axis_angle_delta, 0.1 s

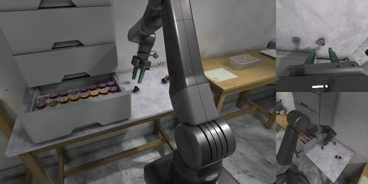R 588 -60 81, -6 31 -95, -99 -16 1, 45. Base. Camera -117 287 536, 74 -37 -57, -45 -89 -1

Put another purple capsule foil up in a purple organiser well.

position: 0.2 -0.1 -0.2; rotation: 0.15 0.04 0.99 16.7
base: 0.0 0.0 0.0
